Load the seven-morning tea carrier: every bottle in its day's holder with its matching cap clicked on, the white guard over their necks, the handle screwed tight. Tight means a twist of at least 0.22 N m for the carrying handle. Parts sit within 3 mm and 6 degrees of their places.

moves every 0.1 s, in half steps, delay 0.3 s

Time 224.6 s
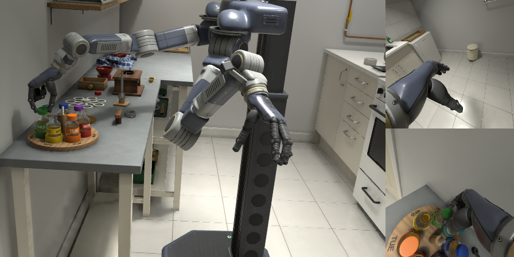C520 R388607576504599487404500471014t515526624i516566626m506545562r490542556l478542551e462561651 L546589468478591465432512572096t515512623i521394624m504394625r487393622l472396602e504605539

Re499502511
hold
hold
hold
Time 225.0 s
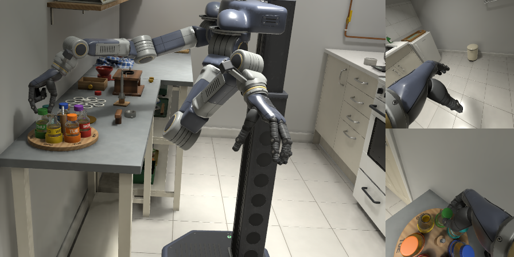C520 R388608576510594468404500471014t515526624i516566626m506545562r490542556l478542551e461567659 L546589468478591465432512572096t515512623i521394624m504394625r487393622l472396602e504605539

R502508504t504527491i504473489m500500501r500501500
R502518504t505537484i506464482
R503520502i506463482
R503520502t505537484
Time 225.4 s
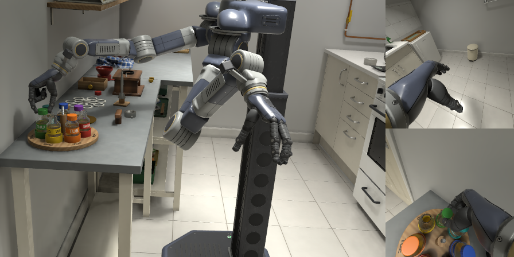C520 R388608576510594467404500471014t515526624i516566626m506545562r490542556l478542551e460567660 L546589468478591465432512572096t515512623i521394624m504394625r487393622l472396602e504605539

R503522502500500500500i506463482
Rm500500499
hold
hold
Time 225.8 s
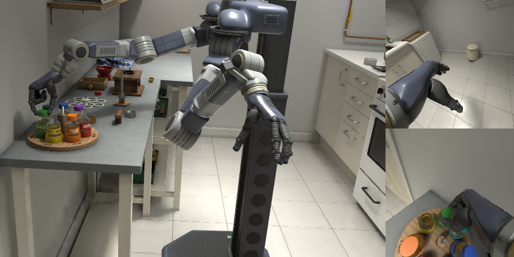C520 R388610576509594467404499471013t516527624i515565625m506545563r490543556l478542551e461568660 L546589468478591464432512572096t515512623i521394624m504394625r487393622l472396602e504605539

R505504503t502534486i506466484
R505488503t502529489i505470488
R503478502t501526491i504473490
R503472502t502523492i504476491
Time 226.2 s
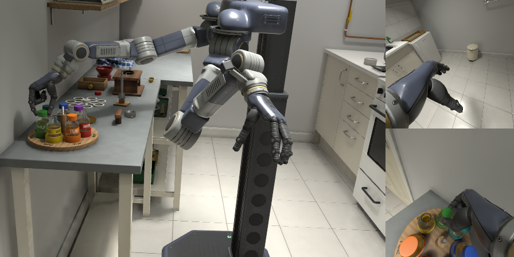C520 R388610576509594466404499471013t517527624i515565625m506545562r490543556l478542551e461568660 L546589468478591465432512572096t515512623i521394624m504394625r487393622l472396602e504605540

R504478505t502519494i504480493r500500499l500500499
Rt501516496i503482495
Ri501482494
hold
